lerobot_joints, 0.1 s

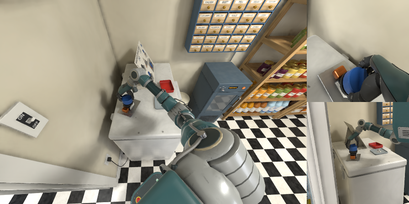R joints 35 32 -15 82 61 -83 -43, 600 -217 104, 0 -2 -100, 58 81 -1, 67, tips 12 6 124, 21 87 125, 3 89 125, -13 83 122, -27 83 109. Torso joints 784. Base. Head -40 50. Camera 113 -55 651, 49 -41 -77, -64 -77 0
{"j1.pos": 35.1, "j2.pos": 31.7, "j3.pos": -15.1, "j4.pos": 82.2, "j5.pos": 61.4, "j6.pos": -83.1, "j7.pos": -42.7, "grip.pos": 70, "thumb_x.pos": 12.1, "thumb_y.pos": 6.2, "thumb_z.pos": 124.2, "index_x.pos": 20.8, "index_y.pos": 87.0, "index_z.pos": 125.1, "middle_x.pos": 3.3, "middle_y.pos": 88.9, "middle_z.pos": 124.8, "ring_x.pos": -13.1, "ring_y.pos": 83.4, "ring_z.pos": 121.7, "little_x.pos": -27.4, "little_y.pos": 83.5, "little_z.pos": 109.4, "t1.pos": 784.5, "forward.pos": 0.0, "left.pos": 0.0, "turn_left.pos": 0.0, "pan.pos": -40.0, "tilt.pos": 50.2}

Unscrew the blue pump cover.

{"j1.pos": 46.3, "j2.pos": 30.0, "j3.pos": -21.5, "j4.pos": 64.3, "j5.pos": 72.9, "j6.pos": -96.3, "j7.pos": -76.0, "grip.pos": 54, "thumb_x.pos": 14.1, "thumb_y.pos": 29.1, "thumb_z.pos": 122.4, "index_x.pos": 20.2, "index_y.pos": 72.6, "index_z.pos": 124.4, "middle_x.pos": 4.0, "middle_y.pos": 80.1, "middle_z.pos": 124.0, "ring_x.pos": -12.6, "ring_y.pos": 78.6, "ring_z.pos": 120.9, "little_x.pos": -27.4, "little_y.pos": 83.5, "little_z.pos": 109.4, "t1.pos": 784.2, "forward.pos": -0.2, "left.pos": 0.1, "turn_left.pos": 0.0, "pan.pos": -40.0, "tilt.pos": 50.2}
